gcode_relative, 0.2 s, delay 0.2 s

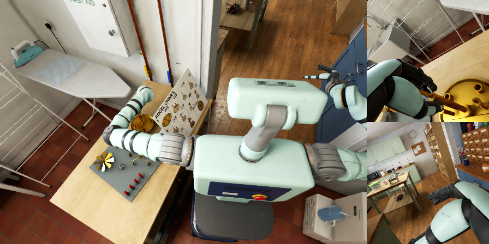R 436 -323 1301, 71 60 -37, 65 -76 3, 81, tips 13 -10 103, 18 89 104, 3 90 105. L 381 551 1002, 0 0 -100, 10 -99 0, 16, tips 13 -25 105, 20 -54 105, 5 -54 105. Base. Camera -234 143 1871, 54 11 -83, 11 -99 -6

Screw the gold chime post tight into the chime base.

T2 G91 G1 X0.0 Y0.0 Z0.0 A0.0 B0.0 C0.0 S0.0
T2 M100 (thumb) 0.8 2.0 -0.7
T2 M100 (index) 0.0 4.3 0.1
T2 M100 (middle) 0.0 4.2 0.1
